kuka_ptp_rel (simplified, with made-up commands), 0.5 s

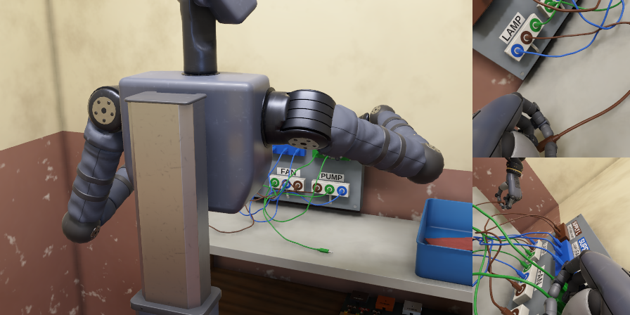R joints 54 46 -48 83 110 -61 -73, 597 -171 207, 27 32 -91, 5 94 34, 0, tips 19 38 105, 19 53 107, 7 44 71, -9 40 62, -21 39 57. L joints -6 22 3 120 -147 75 160, 445 265 50, 7 7 -100, -88 47 -3, 0, tips 17 -37 105, 19 -56 107, 6 -45 63, -10 -42 56, -22 -42 51. Torso joints 761. Base. Camera -971 -456 673, 90 34 -28, 35 -94 -2

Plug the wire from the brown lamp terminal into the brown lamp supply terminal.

R: PTP_REL {A1 0.07, A2 -0.15, A3 0.11, A4 -0.31, A5 -0.02, A6 -0.17, A7 -0.14}
R: SET_thumb({thumb_x 1.6, thumb_y 5.4, thumb_z -4.9})
R: SET_index({index_x 1.9, index_y -5.5, index_z -5.1})
R: SET_middle({middle_x 0.1, middle_y 0.1, middle_z -3.7})
R: SET_ring({ring_x -0.4, ring_y -0.1, ring_z -2.6})
R: SET_little({little_x -0.4, little_y 0.4, little_z -2.7})
L: PTP_REL {A1 -0.07, A2 0.00, A3 0.02, A4 0.10, A5 -0.02, A6 0.00, A7 0.02}
